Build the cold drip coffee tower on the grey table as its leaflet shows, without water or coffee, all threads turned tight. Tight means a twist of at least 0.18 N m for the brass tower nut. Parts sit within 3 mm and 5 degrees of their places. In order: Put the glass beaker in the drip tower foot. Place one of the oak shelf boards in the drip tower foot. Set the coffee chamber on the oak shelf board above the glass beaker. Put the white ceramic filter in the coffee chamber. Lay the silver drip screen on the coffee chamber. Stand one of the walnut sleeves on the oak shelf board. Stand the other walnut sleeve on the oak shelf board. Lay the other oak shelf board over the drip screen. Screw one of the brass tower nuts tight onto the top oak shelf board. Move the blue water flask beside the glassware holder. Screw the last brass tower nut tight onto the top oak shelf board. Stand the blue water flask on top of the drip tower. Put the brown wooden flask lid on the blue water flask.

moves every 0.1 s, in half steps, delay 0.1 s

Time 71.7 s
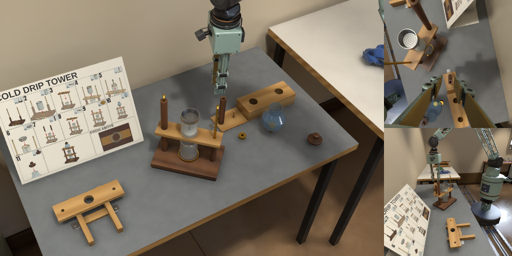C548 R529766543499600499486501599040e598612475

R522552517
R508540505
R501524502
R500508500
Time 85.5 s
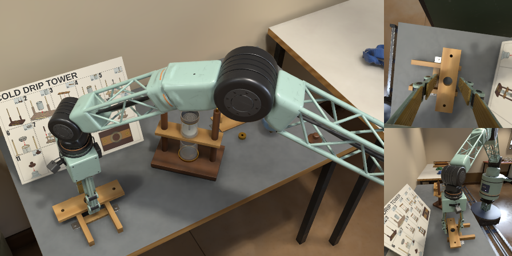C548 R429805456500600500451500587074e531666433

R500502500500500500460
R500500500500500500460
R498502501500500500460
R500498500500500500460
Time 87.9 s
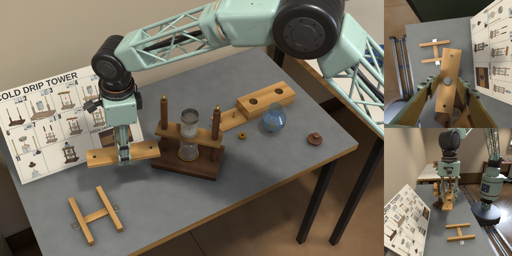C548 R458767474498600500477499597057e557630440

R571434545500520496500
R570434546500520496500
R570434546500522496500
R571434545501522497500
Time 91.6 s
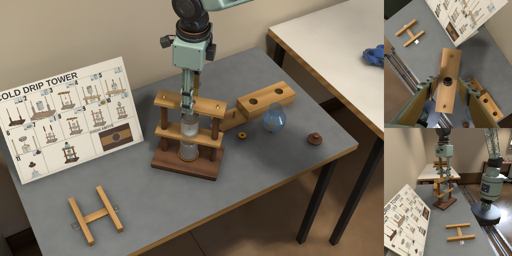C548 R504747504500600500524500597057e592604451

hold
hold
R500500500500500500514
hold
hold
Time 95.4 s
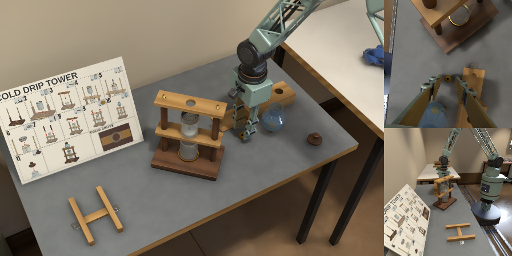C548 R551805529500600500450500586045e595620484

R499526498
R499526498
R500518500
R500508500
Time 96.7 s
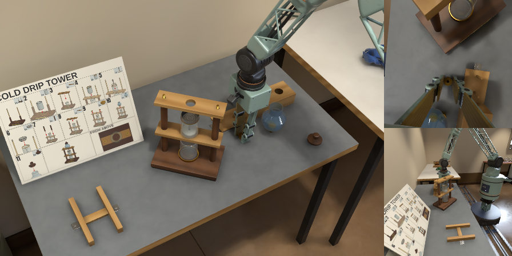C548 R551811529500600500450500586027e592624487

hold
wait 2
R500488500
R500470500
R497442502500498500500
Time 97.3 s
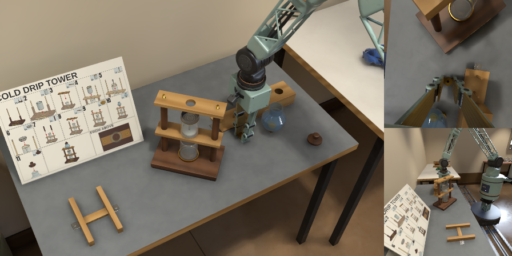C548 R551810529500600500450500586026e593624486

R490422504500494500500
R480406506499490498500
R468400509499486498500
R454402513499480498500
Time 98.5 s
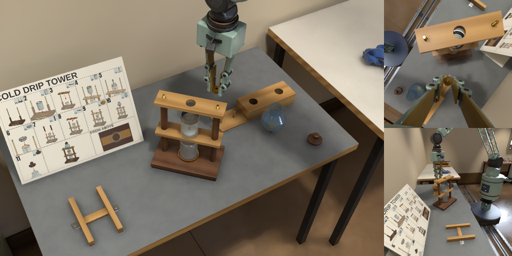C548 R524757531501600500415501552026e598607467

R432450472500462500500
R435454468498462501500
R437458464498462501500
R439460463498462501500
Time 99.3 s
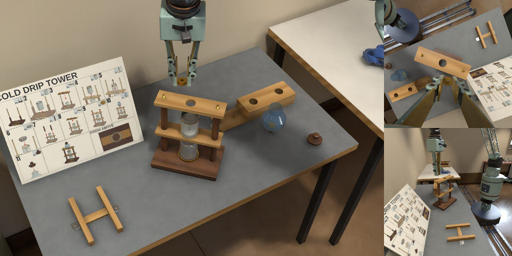C548 R496737517500600501400500498026e588609457

R454484472498472501500
R464506478499478503500
R476526485501486502500
R488530493501494502500
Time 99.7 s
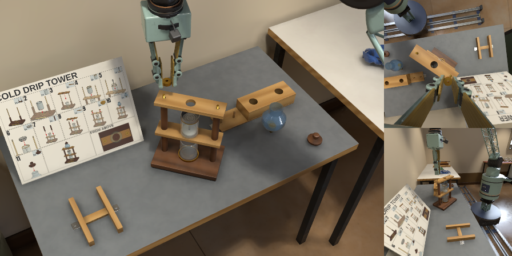C548 R486734510501600500403501477026e583612454

R496520498498498501500
R500510500
hold
hold
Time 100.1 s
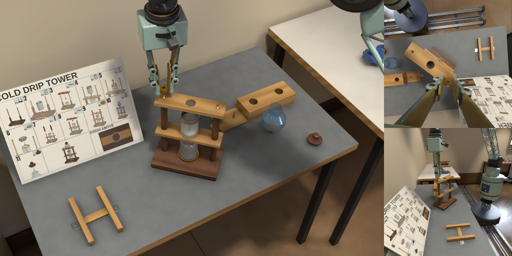C548 R485738509500600500403500474026e581613454

hold
R500502500
R500504500
R500508500
R500508500
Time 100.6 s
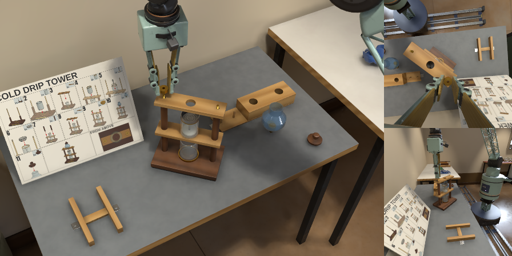C548 R485739509500600500403500474026e581613454

R500510500
R500510500
R500510500
R500508500
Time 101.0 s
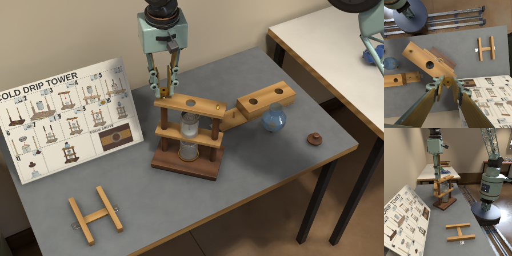C548 R485741509500600500403500474026e580614455

R500508500
R500508500
R500506500
hold
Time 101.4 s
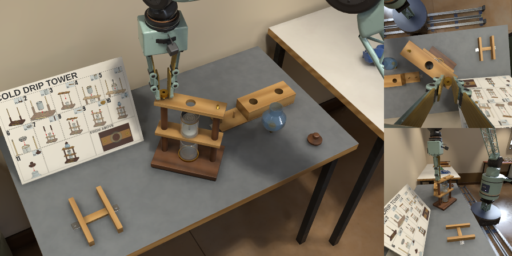C548 R485743509500600500403500474026e580614455

hold
R500500500
hold
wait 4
R500500500500504500505
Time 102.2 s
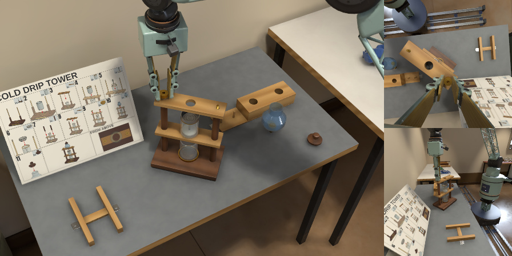C548 R485743509500600500403500474026e580614455

R500500500500512500500
R500500500500540500500
R500500500500568500500
R500500500500578500500
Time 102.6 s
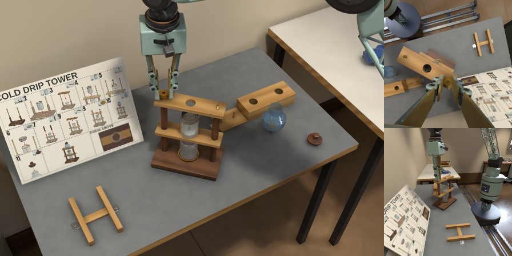C548 R485743509500600500400500495026e580614455

R500500500500580500500
R500500500500580500500
R500500500500582500500
R500500500500582500500
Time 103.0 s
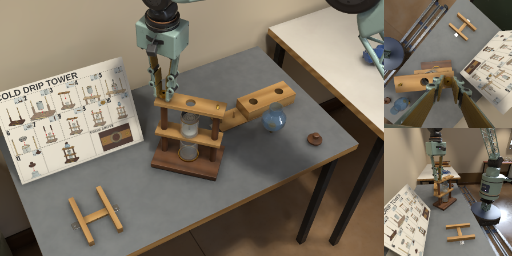C548 R485743509500600500415500553026e580614455

R500500500500582500500
R500500500500580500500
R500500500500580500500
R500500500500582500500
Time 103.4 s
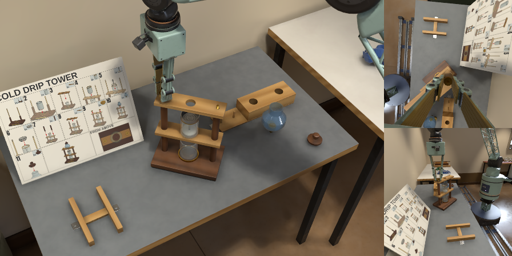C548 R485743509500600500461500592026e580614455

R500500500500582500500
R500500500500582500500
R500500500500582500500
R500500500500582500500
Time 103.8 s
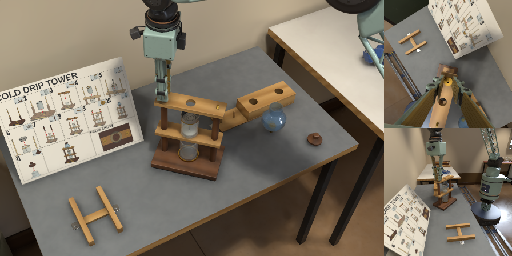C548 R485743509500600500522500597026e580614455

R500500500500582500500
R500500500500582500500
R500500500500582500500
R500500500500582500500
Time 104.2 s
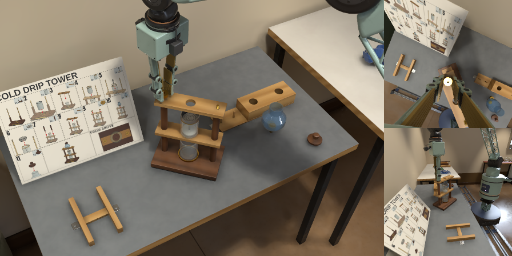C548 R485743509500600500575500566026e580614455

R500500500500582500500
R500500500500582500500
R500500500500580500500
R500500500500580500500
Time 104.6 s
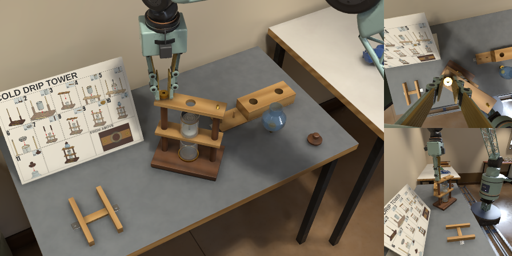C548 R485744509500600500599500510026e580614455

R500500500500582500500
R500500500500582500500
R500500500500582500500
R500500500500582500500
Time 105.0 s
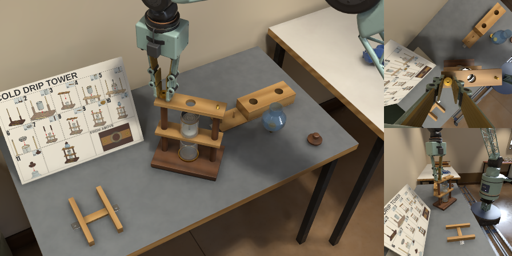C548 R485744509500600500587500451026e580614455

R500500500500582500500
R500500500500582500500
R500500500500582500500
R500500500500582500500
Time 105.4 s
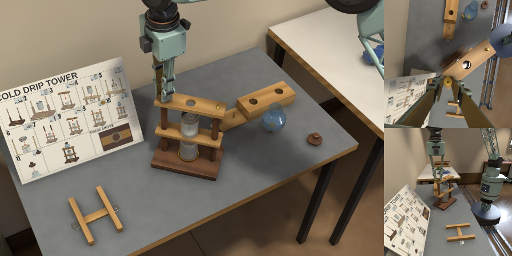C548 R485744509500600500542500409026e580614455

R500500500500582500500
R500500500500580500500
R500500500500570500500
R500500500500540500500
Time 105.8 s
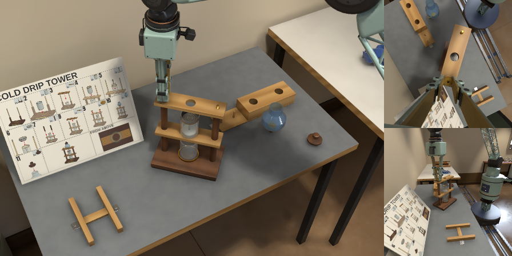C548 R485744509500600500483500401026e579615455

hold
R500500500500502500500
hold
hold
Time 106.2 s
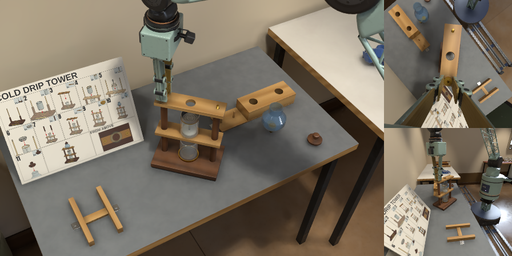C548 R485744509500600500472500404026e579615455

R500500500500496500510
R500500500500488500509
R500500500500460500500
R500498500500432500500
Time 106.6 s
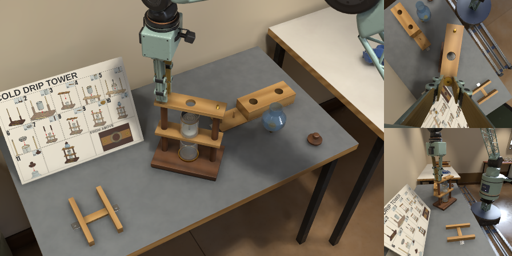C548 R485744509500600500479500402034e579615455

R500498500500420500500
R500500500500418500500
R500502500500418500500
R500500500500418500500
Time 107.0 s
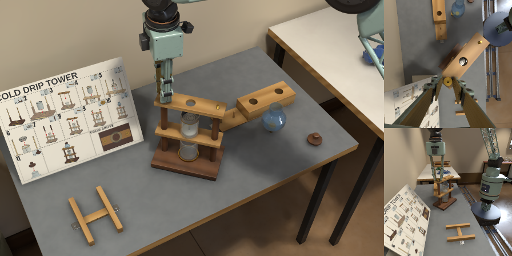C548 R485744509500600500538500407035e580614455

R500500500500418500500
R500500500500418500500
R500500500500416500500
R500500500500418500500
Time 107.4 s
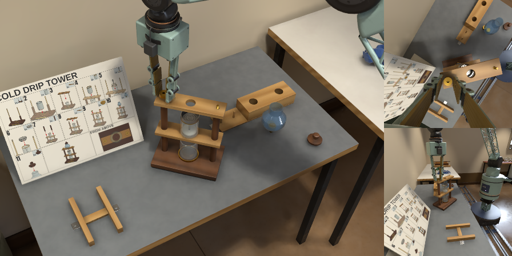C548 R485744509500600500585500447035e580614455

R500500500500418500500
R498500501500418500500
R500500500500418500500
R500500500500418500500
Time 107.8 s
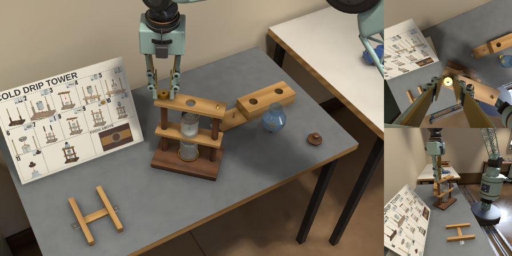C548 R485743509500600500600500507035e580614455

R500500500500418500500
R500500500500418500500
R500500500500418500500
R500500500500418500500
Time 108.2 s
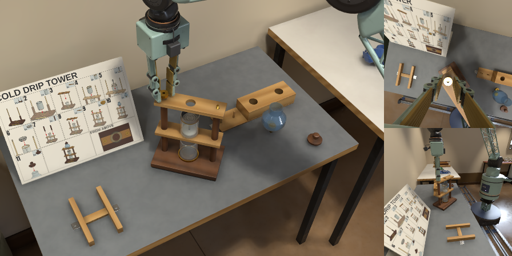C548 R485744509500600500577500564035e580614455

R500500500502418499500
R500500500502418499500
R500500500500418500500
R500500500500418500500
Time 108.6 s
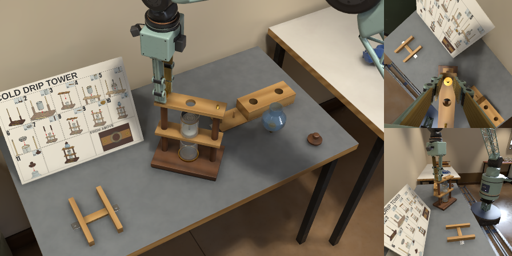C548 R485743509500600500525500597035e580614455

R500500500500418500500
R500500500500418500500
R500500500500418500500
R500500500500418500500
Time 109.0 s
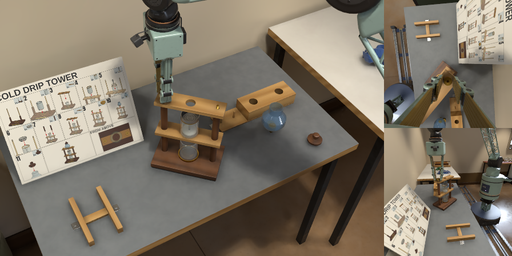C548 R485744509500600500464500593035e580614455

R500500500500418500500
R500502500500418500500
R500500500500418500500
R500500500502418499500
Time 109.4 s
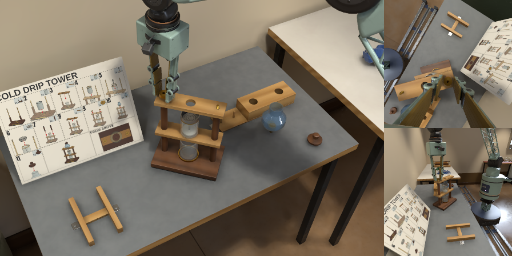C548 R485744509500600500416500555035e580614455

R500500500500418500500
R500500500500418500500
R501500502500418500500
R499500498500418500500
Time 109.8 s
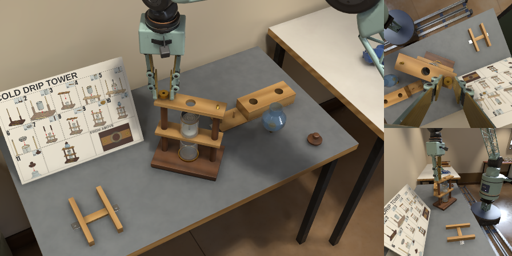C548 R485744509500600500400500495035e580614455

R500500500500424500500
R500500500500452500500
hold
hold
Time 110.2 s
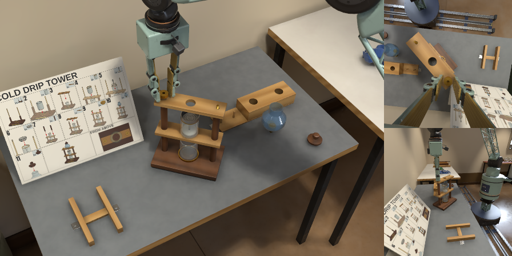C548 R485744509500600500412500452035e580614455

hold
R500500500500504500486
R500500500500514500500
R500500500500540500500
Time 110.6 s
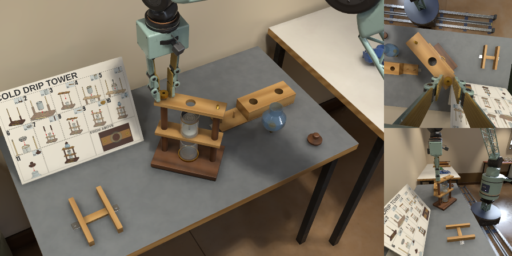C548 R485744509500600500411500454029e580614455

R500500500500568500500
R500500500500582500500
R500500500500584500500
R500500500500582500500
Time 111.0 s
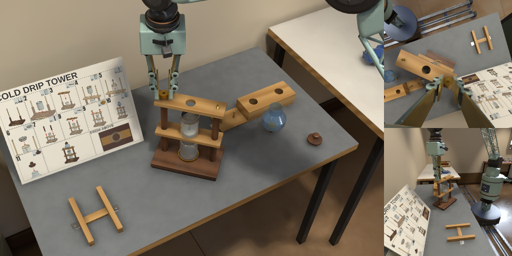C548 R485744509500600500400500503026e580614455

R500500500500582500500
R500500500500582500500
R500500500500582500500
R500500500500584500500
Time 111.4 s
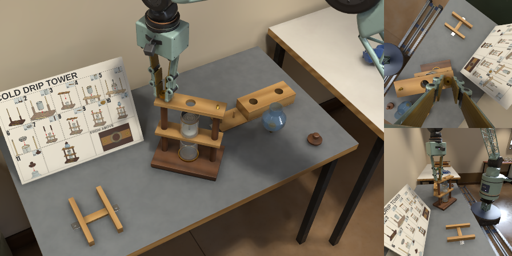C548 R485744509500600500421500561026e580614455

R500500500500584500500
R500500500500582500500
R500500500500582500500
R500500500500582500500
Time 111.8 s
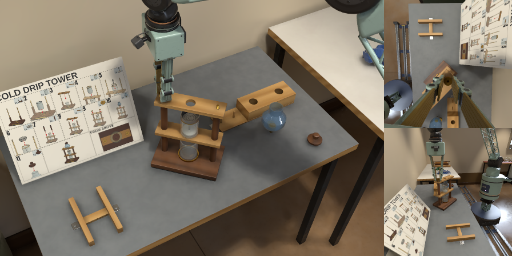C548 R485744509500600500472500596026e580614455

R500500500500582500500
R500500500500582500500
R500500500500582500500
R500500500500582500500
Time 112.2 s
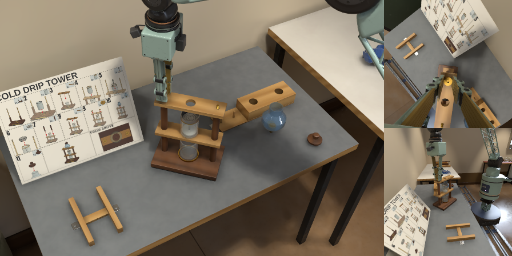C548 R485744509500600500533500594026e580614455

R500500500500584500500
R500500500500582500500
R500500500500582500500
R500500500500582500500
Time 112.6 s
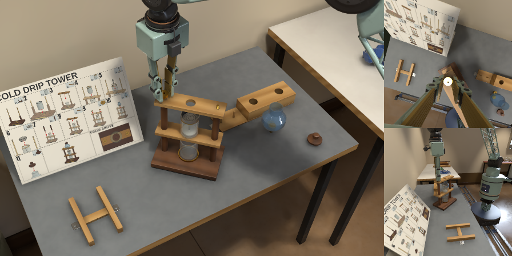C548 R485744509500600500582500557026e580614455

R500500500500582500500
R500500500500582500500
R500500500500582500500
R500500500500582500500
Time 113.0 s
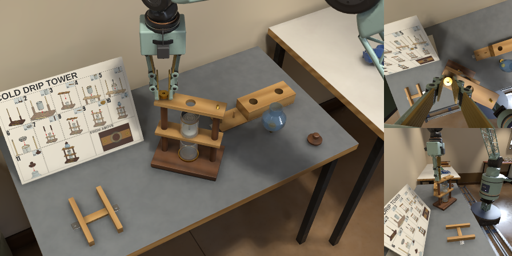C548 R485744509500600500600500499026e580614455

R500500500500584500500
R500500500500584500500
R500500500500582500500
R500500500500582500500
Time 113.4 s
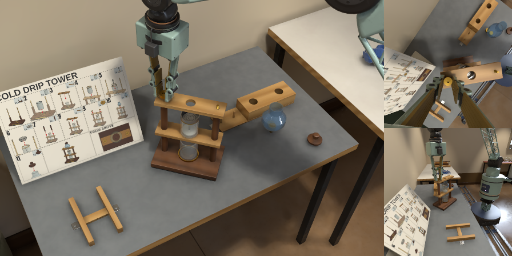C548 R485744509500600500580500440026e580614455

R500500500500582500500
R500500500500584500500
R500500500500584500500
R500500500500582500500
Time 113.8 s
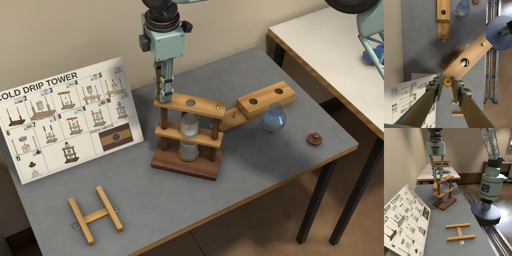C548 R485744509500600500530500404026e579615455

R500500500500582500500
R500500500500576500500
R500500500500548500500
hold
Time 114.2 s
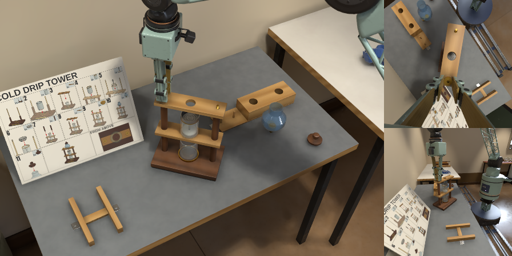C548 R485744509500600500473500404026e579615455

hold
hold
R500500500500496500510
R500500500500488500508
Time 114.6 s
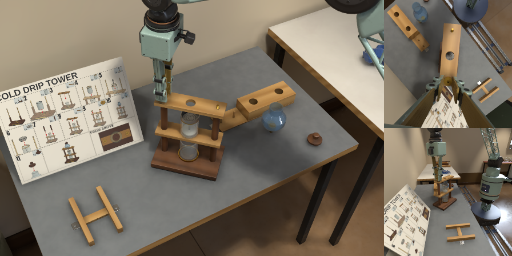C548 R485744509500600500471500404026e579615455

R500500500500460500500
R500498500500432500500
R500500500500420500500
R500500500500418500500
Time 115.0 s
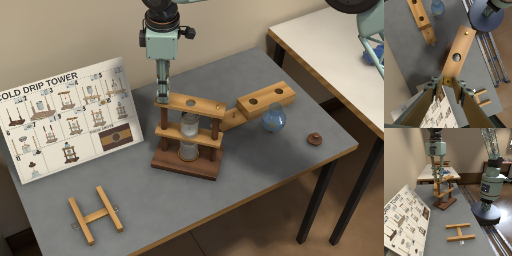C548 R485744509500600500507500400035e580615455

R500500500500418500500
R500500500500416500500
R500500500500416500500
R500500500500418500500
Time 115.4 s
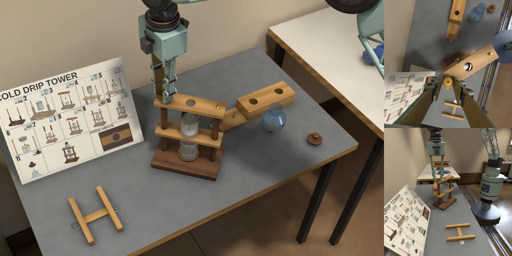C548 R485744509500600500564500423035e580614455

R500500500500418500500
R500500500500418500500
R500500500500418500500
R500500500500418500500
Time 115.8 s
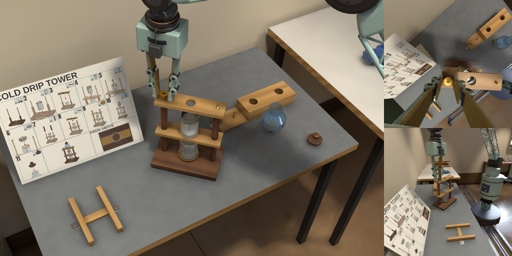C548 R485744509500600500597500475035e580614455

R500500500500418500500
R500500500500418500500
R500500500500418500500
R500500500500418500500
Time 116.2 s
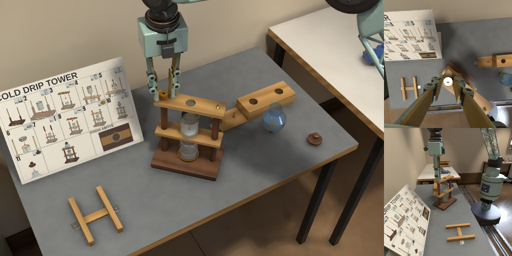C548 R485744509500600500593500536035e580614455

R500500500500418500500
R500500500500418500500
R500500500500418500500
R500500500500418500500
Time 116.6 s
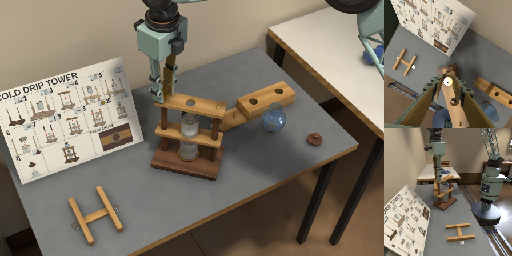C548 R485744509500600500554500584035e580614455

R500500500500418500500
R500500500500418500500
R500500500500418500500
R500500500500418500500
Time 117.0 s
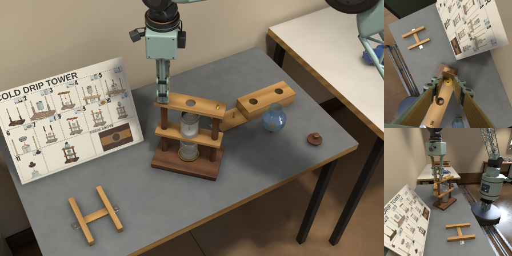C548 R485744509500600500495500600035e579615455

R500500500500418500500
R500500500500418500500
R500500500501418502500
R500500500501418502500
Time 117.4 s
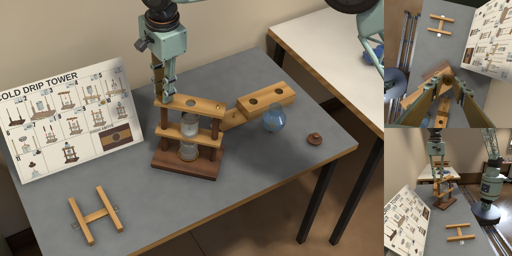C548 R485744509500600500438500578035e579615455

R500500500500418500500
R500500500502418499500
R500500500500418500500
R500498500500418500500
